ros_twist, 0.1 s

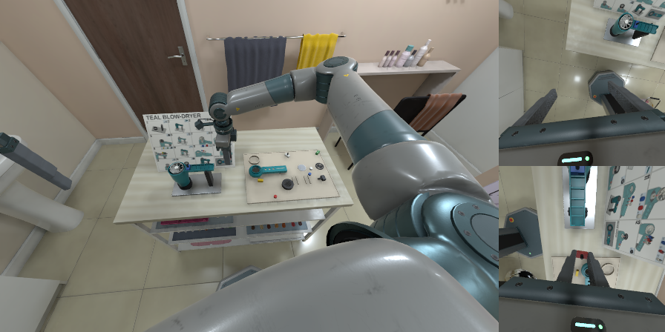R 601 -139 1017, -1 0 -100, 89 -45 0, 27. L 464 329 1275, 0 0 -100, 0 -100 0, 128. Base. Head -24 52. Camera 125 -29 1582, 56 -25 -79, -40 -91 0

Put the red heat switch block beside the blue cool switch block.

right_twist: {linear: {x: 0.062, y: 0.213, z: 0.067}, angular: {x: -0.02, y: 0.01, z: 0.19}}
right_gripper: {position: 0.000}
left_twist: {linear: {x: 0.000, y: 0.000, z: 0.000}, angular: {x: 0.00, y: 0.00, z: 0.00}}
left_gripper: {position: 0.128}
cmd_vel: {linear: {x: 0.000, y: 0.000}, angular: {z: 0.00}}
head: {pan: 0.00, tilt: 0.00}
